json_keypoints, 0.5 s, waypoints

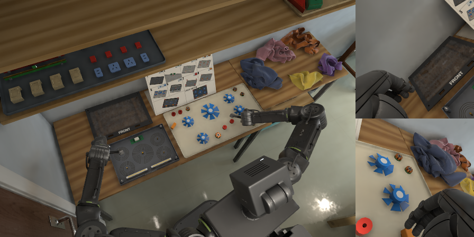R 419 -451 84, -2 1 -100, 48 -88 -2, 13, tips 13 26 104, 20 52 105, 5 52 106, -9 34 55, -18 33 50. L 599 277 284, 0 0 -100, -97 26 0, 81, tips 13 10 103, 18 -89 104, 3 -90 105, -11 -90 102, -24 -88 86. Base. Camera 102 289 1362, 36 -30 -88, -57 -82 4
{"right": {"points": [421.2, -452.1, 204.2, 411.4, -436.0, 84.6, 427.4, -465.2, 84.0], "thumb": [13.2, 26.3, 104.1], "index": [20.4, 52.2, 105.1], "middle": [4.9, 52.2, 105.8], "ring": [-8.5, 33.8, 55.4], "little": [-18.2, 32.6, 50.1]}, "left": {"points": [598.9, 277.6, 403.8, 550.7, 290.3, 283.6, 647.9, 264.2, 284.0], "thumb": [12.7, 10.4, 103.3], "index": [17.7, -89.1, 104.2], "middle": [3.3, -89.5, 105.2], "ring": [-10.5, -90.1, 102.1], "little": [-23.7, -87.9, 85.7]}, "base": [0.0, 0.0, 0.000]}

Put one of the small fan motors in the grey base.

{"right": {"points": [360.6, -514.3, 176.8, 354.6, -498.6, 56.8, 366.3, -530.1, 56.8], "thumb": [12.7, 25.5, 104.2], "middle": [4.8, 52.3, 105.8], "little": [-18.0, 32.6, 50.2]}, "left": {"points": [598.6, 277.3, 403.9, 550.5, 290.1, 283.7, 647.6, 264.0, 284.0]}}
